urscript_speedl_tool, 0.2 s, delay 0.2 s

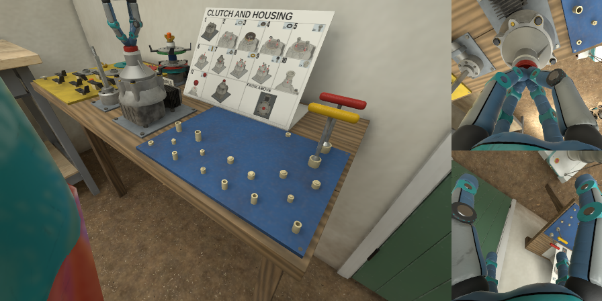R 394 -213 -61, 0 100 0, -68 0 73, 126, tips 0 -73 123, 72 0 123, 0 72 123, -72 0 123. L -229 76 531, -1 100 1, 95 1 -31, 3, tips 0 8 124, 5 0 124, 0 -8 124, -6 0 124. Base. Head 47 37. Camera 1088, 0 61 79, 100 0 0

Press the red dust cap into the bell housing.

speedl(in_tool([0.000, 0.000, 0.000, 0.00, 0.00, 0.00]), a=5) # right
rq_move(0) # right
set_thumb([0.000, 0.000, 0.000]) # right
set_index([0.000, 0.000, 0.000]) # right
set_middle([0.000, 0.000, 0.000]) # right
set_ring([0.000, 0.000, 0.000]) # right
speedl(in_tool([-0.001, 0.000, 0.017, 0.00, 0.00, 0.00]), a=5) # left
rq_move(255) # left
set_thumb([0.000, 0.000, 0.000]) # left
set_index([0.000, 0.000, 0.000]) # left
set_middle([0.000, 0.000, 0.000]) # left
set_ring([0.000, 0.000, 0.000]) # left
set_base([0.000, 0.000, 0.00])
set_head([0.00, 0.00])
